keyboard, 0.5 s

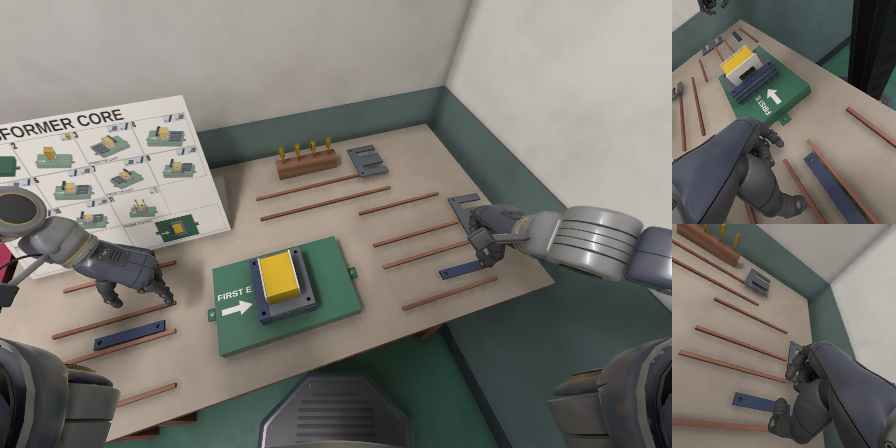R 270 478 278, 0 100 1, 0 -1 100, 16, tips 17 25 106, 17 69 108, 6 44 75, -10 40 66, -21 39 60. L -364 525 187, -15 97 -19, -98 -18 -12, 49, tips 15 -3 124, 15 -90 126, 7 -44 74, -10 -40 66, -22 -39 60. Base. Head 0 55. Camera 592, 0 82 57, 100 0 0

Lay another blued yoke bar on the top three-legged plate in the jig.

R> x1 L> a13 f18 s13 k2 e11 j1 x1
